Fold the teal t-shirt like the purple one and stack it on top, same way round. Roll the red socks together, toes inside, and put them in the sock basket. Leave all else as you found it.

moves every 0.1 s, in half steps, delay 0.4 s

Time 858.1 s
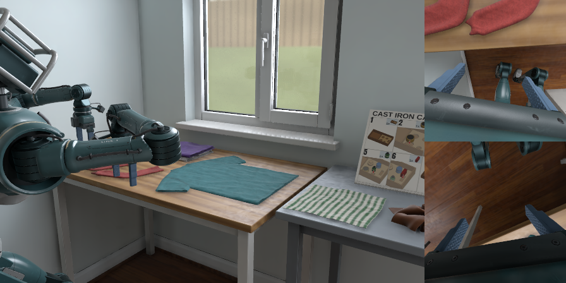C514 R428608541500600500438500578110e470563479 L373600619499600500563500422110e301556635

hold
B502499501
B506495503
B512490507
B519485511
B525480514
B529476516
B533473519
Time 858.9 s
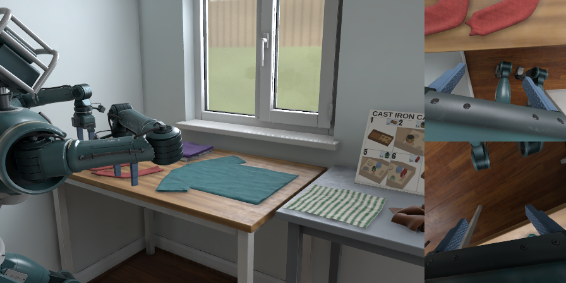C514 R430608542500600500437500578110e471563480 L374600619500600500563500423110e302556635

B538470521
B541468523
B543466524
B544465524
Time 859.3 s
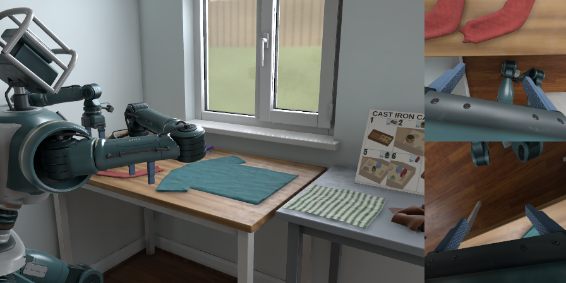C514 R446608546500600500433500574110e491563487 L386600620500600500567500426110e313556632

B544465524
B543465524
B542466524
B540469523
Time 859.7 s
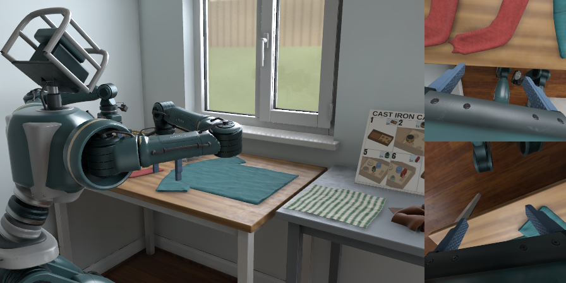C514 R467608554500600499428500569110e516563498 L402600623500600500573500431110e328556630

B537471521
B533474518
B528477516
B523481513
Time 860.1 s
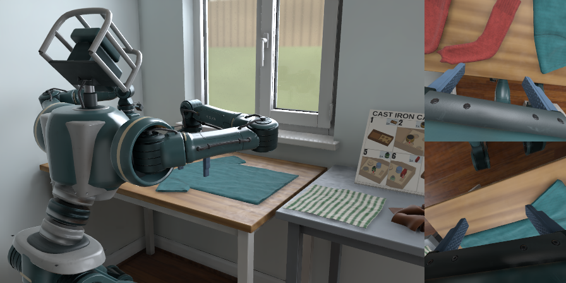C514 R485608562500600499423500564110e535563507 L415600627499600500577500436110e340556629

B518486510
B512491506
B505496503
hold
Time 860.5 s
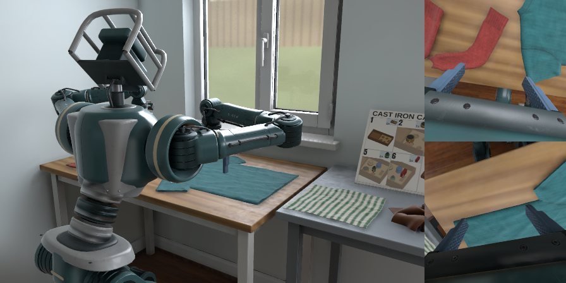C514 R500608569500600499420500560110e554563519 L427600630499600500580500441110e352556628

hold
hold
hold
R507500497500504500497 L505500491500508500497
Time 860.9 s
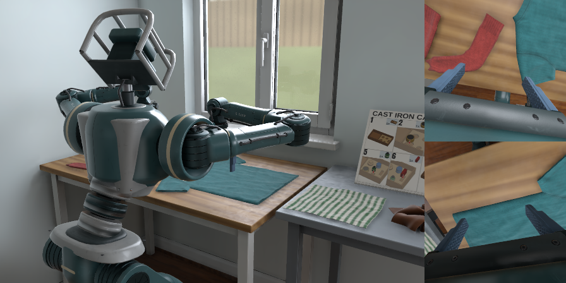C514 R504608572500600499419500559110e561563523 L430600632499600500581500442110e357556628

R513500495500506500494 L511500485500516500494
R517500493500508500500 L515502479500520500500
R516502491500510500496 L515502479500522500496
R518502491500510500500 L514502477500522500500
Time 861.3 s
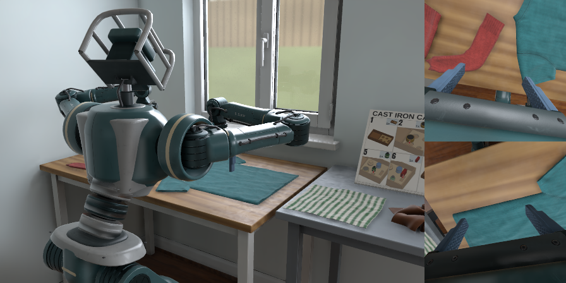C514 R504608572500600499419500559110e560563523 L430600632500600500581500441110e356556628

R520502492500510500496 L516504476500524500496
R520502492500510500500 L516506476500526500500
R520504492500512500496 L517506473500526500496
R520504492500512500500 L517506473500528500500
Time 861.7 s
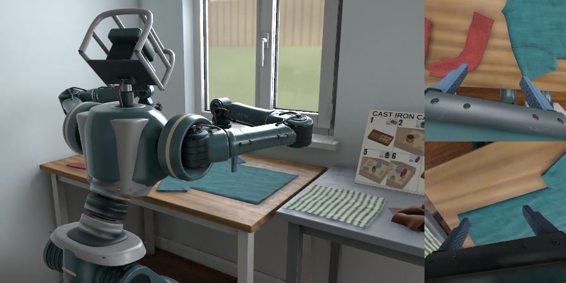C514 R508608570500600500423500564100e562563520 L433600627500600500571500429100e359555630

R521504489500512500495 L517508473500530500495
R521506489500514500500 L515508474500530500500
R522506491500514500495 L516510472500530500495
R522506491500514500500 L516512472499532498500e524492505
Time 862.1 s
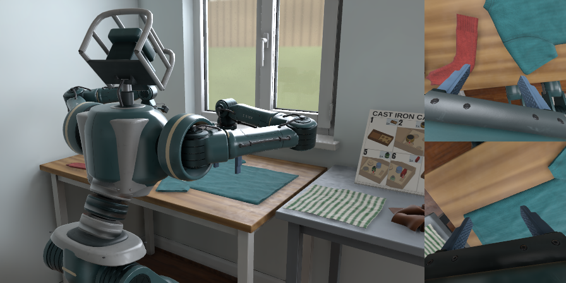C514 R512609568500600500429500571092e563564515 L437601621499600500555501417092e363554632

R522508491500514500495 L517512473497532499495
R520508492499514498500 L515512472500532500500
R520508492499514498495 L513516473500534500494
R520508492500514500500 L513516473500534500500
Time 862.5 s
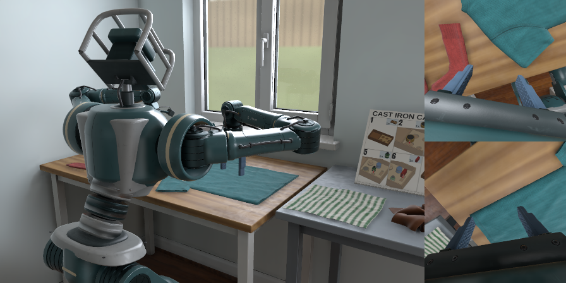C514 R517610566499600500437500577082e565565509 L441603615500600501534501406082e368553634

R520510492500514500495 L514516475500534500495
R520512492500514500500 L514516475500534500500
R520512492500514500495 L512518476500532500495
R519512492500514500500 L510518477500532500500
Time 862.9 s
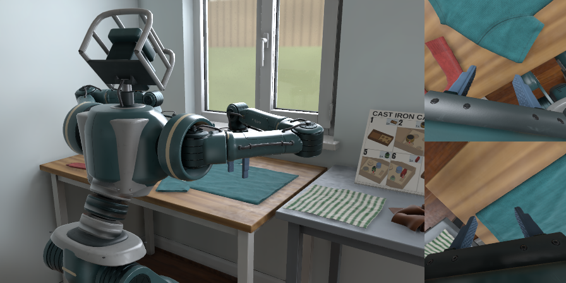C514 R522612564500600500446500584072e565566504 L444606609500600500509500400071e374553635

R517512493500514500495 L508518477499534498495
R517512493500514500500 L508518477499532498500e519500503
R517510493500514500496 L507518480500530500496
R515512494500514500500 L507518480500530500500
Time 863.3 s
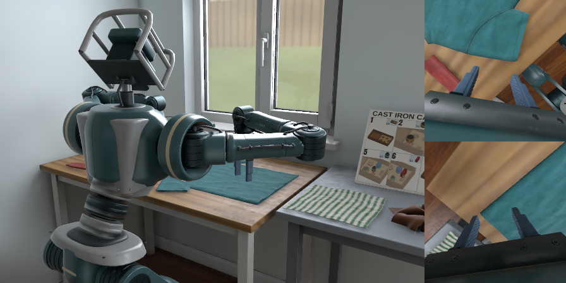C514 R527615562500600500456500590062e566567498 L447611603500600501480500402061e381554637

R513514495500512500496 L505520481500530500497
R513516495502512499500 L504522483500528500500
R513518495502510499497 L502524484500526500496
R509520496500510500500 L503526486500526500500
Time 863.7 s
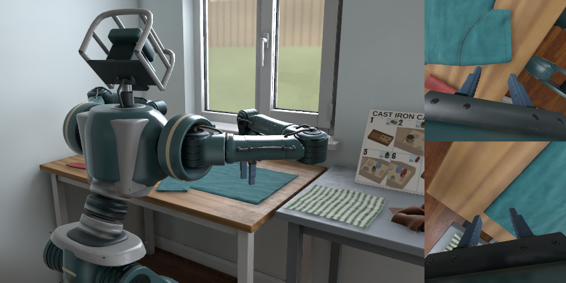C514 R530617561500600500465500594053e566568496 L449614599500600500459500409052e384554638

R509522496500510500496 L503526486500526500500
R509522496500510500500 L501526487500522500500
R507522497500510500500 L502524488500520500495
R508520499500508500500e500502494 L501522491500520500500
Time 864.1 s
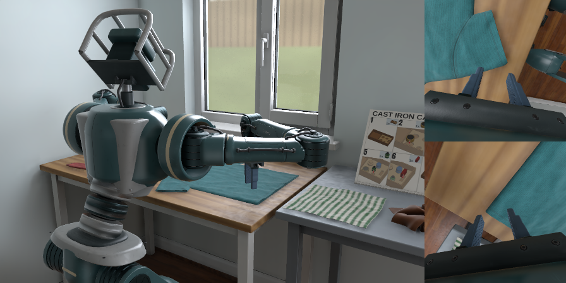C514 R533621560500600500473500596046e566570492 L449619595500600500441500419045e389557639

R507516497500506500500e500498494 L501520491500518500500
R504510498 L500512494500510500500
R500502500500502500497
R500500500500500500497
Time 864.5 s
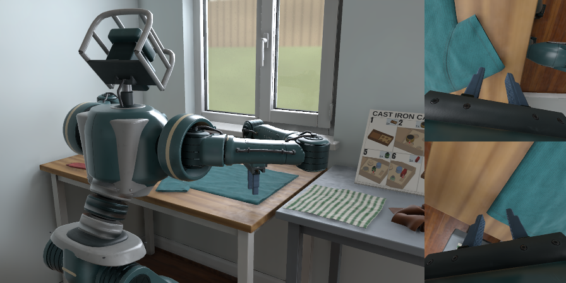C514 R534626559500600500481500598042e566572491 L450625593500600500428500431040e392560640

R500500500
hold
hold
R501506502 L503506501
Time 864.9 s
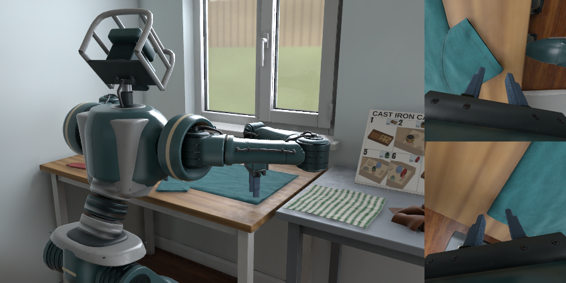C514 R535627559500600500483500599039e566572490 L450627591500600500423500436040e394562640

R503512501 L503512503
R503516503 L503516503
R503518503499502498500 L503518503
R503518503 L503520503
R503518503 L503518503497500499500
R501516502 L503516503
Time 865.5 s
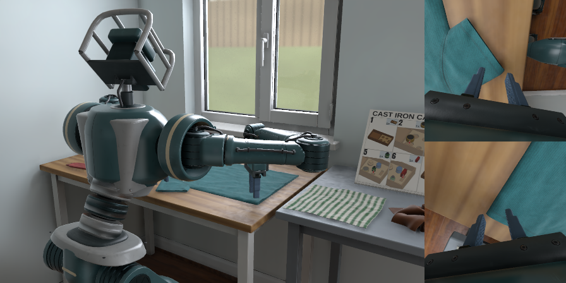C514 R536629559500600500483500599039e566572490 L450629592500600500423500436040e394563640

R501512502 L503514501
R503508501
hold
R500500500
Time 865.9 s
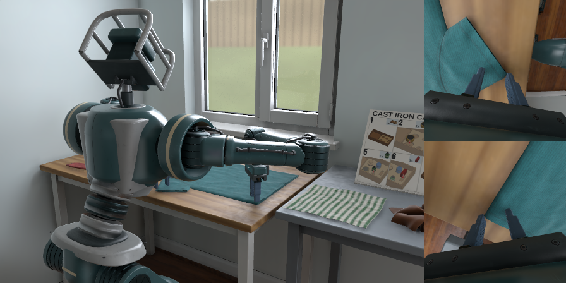C514 R536633559500600500484500599039e566574491 L451633593500600500423500436040e394565640

hold
hold
R500502500 L500502500
R500504500 L500504500
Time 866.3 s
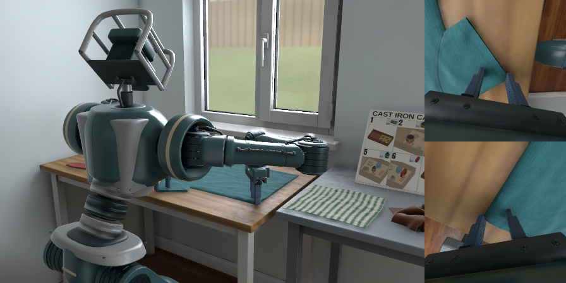C514 R537634560500600500484500599039e566574491 L451634593500600499423500436040e395566640

R500506500 L500506500
R500506500 L500506500
R500506500 L500506500
R500508500 L500506500
L500506500
R500506500
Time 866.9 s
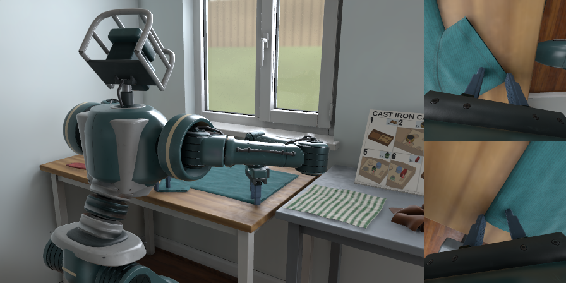C514 R537635560500600500484500599039e566574491 L451635593500600499423500436040e395567640

hold
R500506500498500501497 L500506500500500500495
L500504500
hold
hold
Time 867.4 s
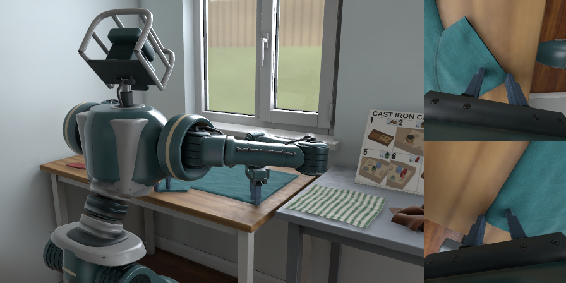C514 R536635560501600500484500599039e565575491 L451636593500600500423500436040e395567640

R499504498500500500496 L500506500501500502496
hold
R501506497 L498504501
hold
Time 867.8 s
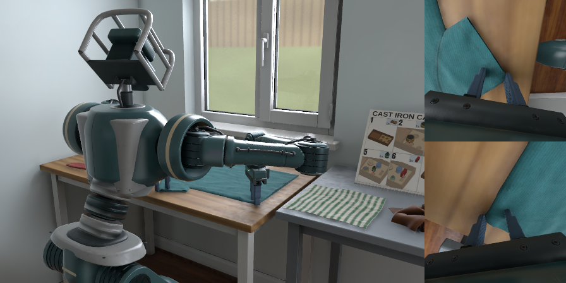C514 R536635560500600500484500599036e566575491 L451636593501600500423500436035e395567640

R501506497498500501496 L500504500498500501496
hold
R499506498497500499495 L500506500500500500496
hold
hold
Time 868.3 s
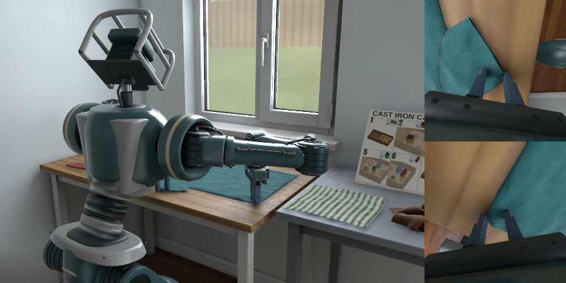C514 R536635560500600501484499599029e565575491 L451636593500600500423500436028e395567640

hold
R501506497498500501496 L498504501498500501496
hold
R501506497498500501496 L500504500500500500495
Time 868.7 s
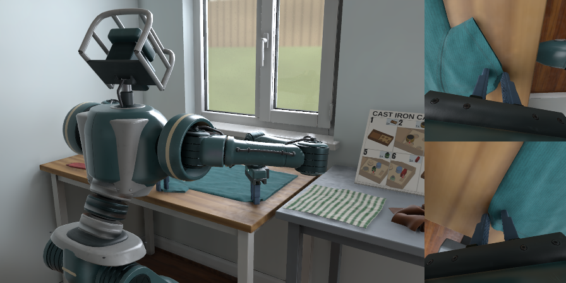C514 R536635560501600500484500599023e566575491 L451636593500600500423500436024e395567640

hold
L497506499
hold
R501508497500500500496 L499504498499500503496
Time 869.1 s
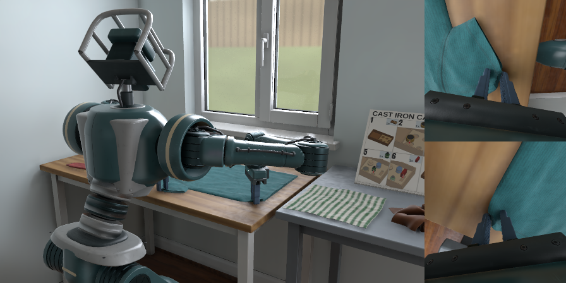C514 R536635560500600500484500599016e566575491 L451636593501600500423500436015e394567640

hold
R501506497497500499497 L500506500500500500497
hold
R501506497498500501497
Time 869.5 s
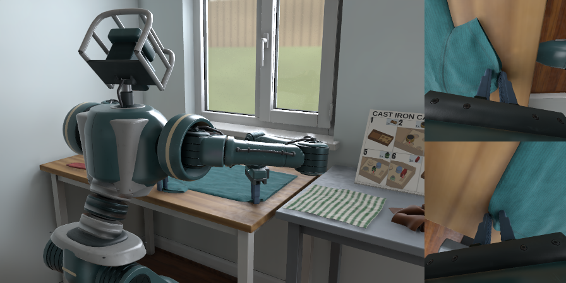C514 R536635560500600500484500599012e566575491 L451636593501600500423500436012e394567640

hold
R501506497498500501503 L498504501499500503497
hold
R501508497499500498495 L500506500500500500500
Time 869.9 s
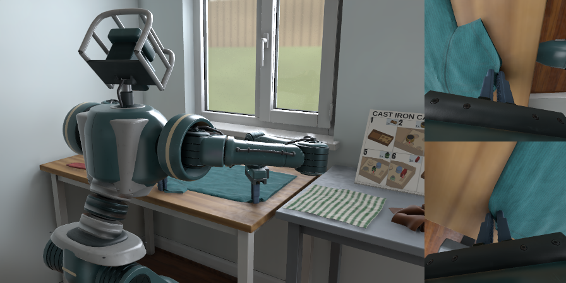C514 R536635560500600500483500599004e566575491 L451636593501600500423501436007e395567640

hold
R501506497
hold
L498504501
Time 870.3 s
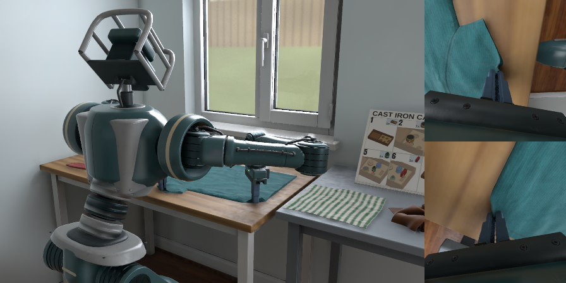C514 R536635560500600500483500599005e566575491 L451636593500600500423500436003e395567640

hold
hold
hold
L500506500
R501508497
hold
R501506497
hold
hold
hold
R501508497 L498504501
hold
R501506497 L500506500
hold
hold
hold
hold
R501508497
hold
R501506497
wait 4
R501508497
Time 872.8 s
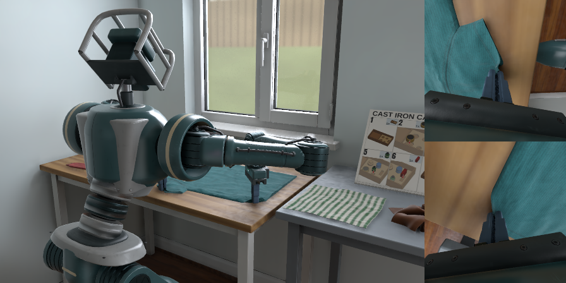C514 R536635560501600501483499599003e566575491 L451636593501600500423500436003e395567640

hold
R501506497
hold
hold
hold
R501508497
hold
R501506497
hold
hold
hold
R501508497
hold
R501506497
hold
hold
hold
R501508497
hold
R501506497
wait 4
R502504499497506503500 L501494502499498503500
R504500498493510505500 L502484504497496503500
R504496498493512505500 L502476506497496503500
R504492500495514504500 L503472507497496503500
R503490503498516505500 L506472510496494502500
R504490505498516505500 L507472512496494502500
R504488505495516504500 L508470514496496502500
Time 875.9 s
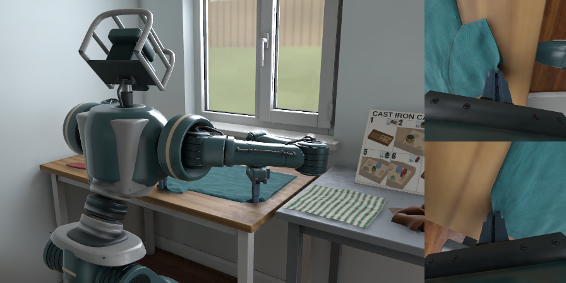C514 R537635560497600498489502599003e566575492 L452633594499600498425498434003e394566640

R506488504495516504500 L511470515495494504500
R506490504495518504500 L512468519495494504500
R507490506494518507500 L515468520494494502500
R506488508494518507500 L515470522494494502500
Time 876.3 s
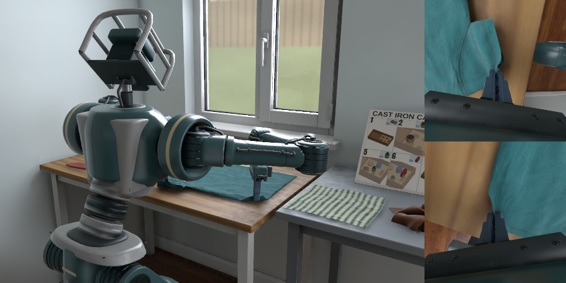C514 R537633561494600496500504600003e566574492 L453627596498600496427495432003e393563640

R506488508493520505500 L517470525495494504500
R507490508493520505500 L520470528497494503500
R507490508493520505500 L521474530497494503500
R508490510493522505500 L522476532495492504500e508486499
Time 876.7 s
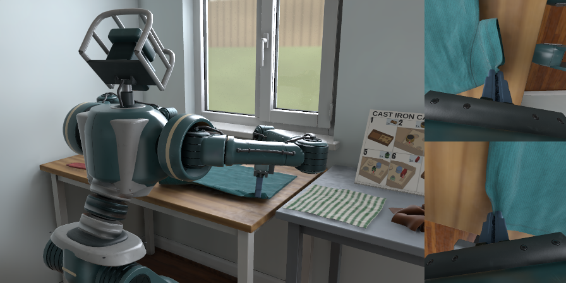C514 R539630562489599493513509599003e566574493 L456620600496600491430491429003e392561640

R509492511492522506500 L523478536495492504500
R509494511492520506500 L526482537495492504500
R512494513491520504500 L527486539494492502500
R510494513491522504500 L527490539495494504500
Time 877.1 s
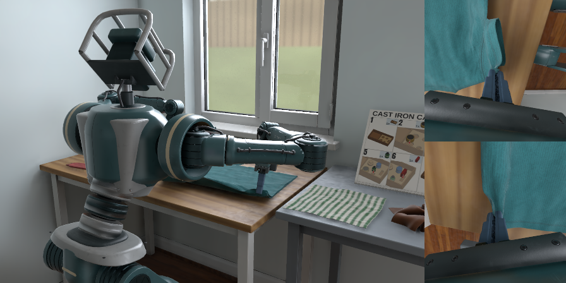C514 R540628564483598490527514595003e566573496 L460613606494599488434487426003e394559639

R509496511491520504500 L526492537495494504500
R507500506494512502500 L515496522
L505500507500498500500
R500500500
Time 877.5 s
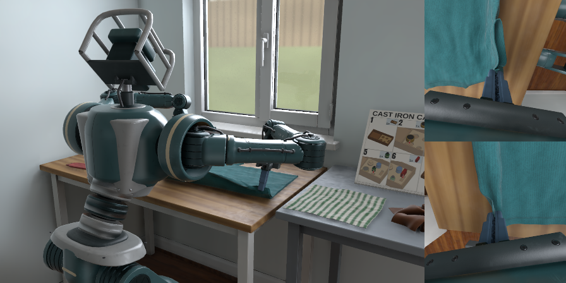C514 R542626567478597487541522588003e566573499 L466609615492598483439482423003e397557639

hold
hold
hold
R500500500498502501500 L502498504
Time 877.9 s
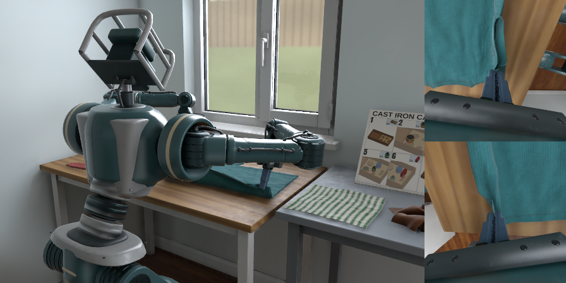C514 R543626568475596485548525584003e565573501 L469609619491598481441479422003e400557639

R502496506496510502500 L512496519498496501500
R507494512493518503500 L524496533495494504500
R508496514491520504500 L529502538495494504500e527498498
R508500514489520505500 L529508538495494504500
R509504511489522505500 L526512537495492504500
R509506511488520503500 L525518535495492504500
